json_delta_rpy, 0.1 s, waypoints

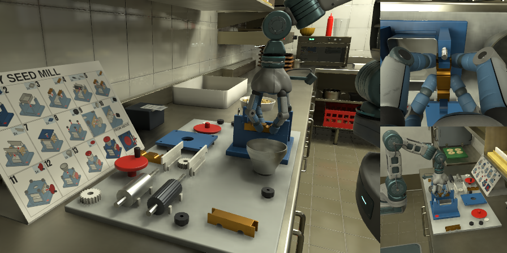R 399 -102 955, 0 0 -100, 71 70 0, 30, tips 0 -25 156, 25 0 157, 0 25 157, -25 0 157. Base. Camera 308 717 1199, 35 -89 -30, -93 -37 1

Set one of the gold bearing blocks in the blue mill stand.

{"arm": {"position": {"x": -0.4, "y": -0.4, "z": -1.1}, "rotation": {"roll": 0.1, "pitch": -0.1, "yaw": -0.9}, "grip": 0.10, "thumb": {"thumb_x": 0.0, "thumb_y": 12.6, "thumb_z": -5.7}, "index": {"index_x": -21.0, "index_y": 0.0, "index_z": -10.4}, "middle": {"middle_x": 0.0, "middle_y": -19.9, "middle_z": -9.9}, "ring": {"ring_x": 20.8, "ring_y": 0.0, "ring_z": -10.3}}, "base": {"forward": 0.2, "left": 0.0, "turn_left": 0.0}}
